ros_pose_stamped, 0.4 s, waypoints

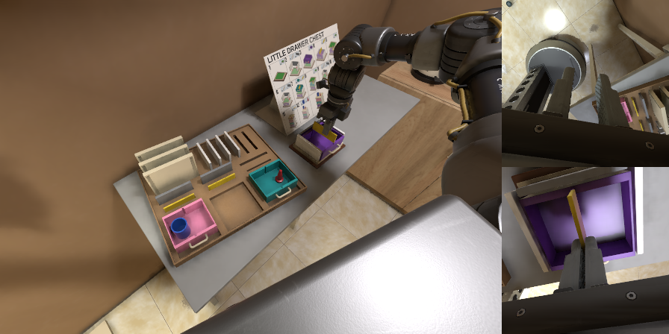R 530 -514 98, 0 0 -100, 27 -96 0, 3. L 400 385 347, 0 0 -100, 87 -50 0, 26. Base. Camera 118 -32 642, 55 -26 -79, -42 -91 0
right_pose: {position: {x: 0.5301, y: -0.5145, z: 0.0977}, orientation: {x: 0.991, y: 0.137, z: -0.002, w: 0.001}}
right_gripper: {position: 0.0028}
left_pose: {position: {x: 0.3997, y: 0.3846, z: 0.3474}, orientation: {x: 0.866, y: 0.500, z: 0.000, w: 0.001}}
left_gripper: {position: 0.0258}
base: {forward: 0.0000, left: 0.0000, turn_left: 0.000}

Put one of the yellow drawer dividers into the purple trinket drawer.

right_pose: {position: {x: 0.5293, y: -0.5138, z: 0.0945}, orientation: {x: 0.990, y: 0.138, z: -0.003, w: 0.000}}
right_gripper: {position: 0.0003}
left_pose: {position: {x: 0.3998, y: 0.3850, z: 0.3471}, orientation: {x: 0.866, y: 0.500, z: 0.000, w: 0.001}}
